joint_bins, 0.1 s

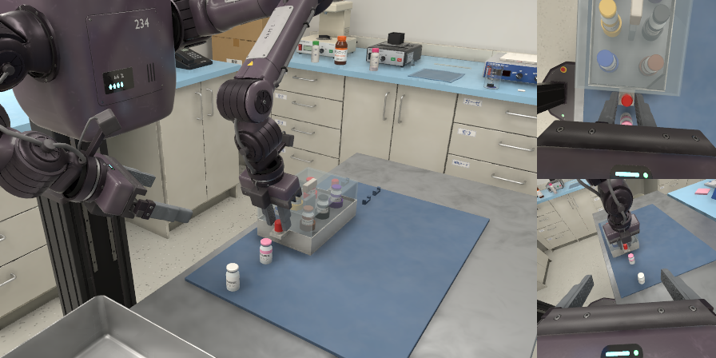R joints -20 59 24 137 -66 20 -120, 351 -143 1072, 19 84 -51, 95 -28 -11, 110. L joints 108 9 -126 107 -71 8 92, 401 108 925, 1 31 -95, 100 -1 1, 27. Torso joints 778. Base. Camera 868 -600 1420, -52 74 -43, 82 57 0

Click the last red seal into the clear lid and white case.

127 128 128 128 128 128 127 255 134 128 127 131 129 132 130 74 129 128 128 128
